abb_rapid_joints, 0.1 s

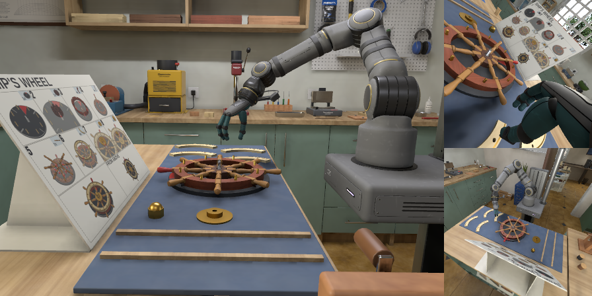R joints 99 43 70 112 -4 36 -68, 429 -181 89, 4 3 -100, 86 51 5, 38, tips 13 13 105, 18 62 105, 4 67 105. Torso joints 578. Base. Camera 450 808 268, 1 -98 -21, -100 -2 1
MoveAbsJ [99.4,42.8,70.2,112.0,-4.1,35.7,-68.2], vmax, fine, tool0;
g_MoveTo 38.5;
Set_thumb [12.9,13.4,104.7];
Set_index [17.7,62.3,105.1];
Set_middle [3.6,66.6,105.3];
Set_torso [578.3];
Set_base [0.0,0.0,0.0];

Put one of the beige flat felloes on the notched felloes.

MoveAbsJ [96.3,53.4,67.4,95.0,-10.7,58.3,-83.7], vmax, fine, tool0;
g_MoveTo 25.0;
Set_thumb [13.8,25.4,102.7];
Set_index [17.7,55.3,104.1];
Set_middle [3.6,60.6,104.3];
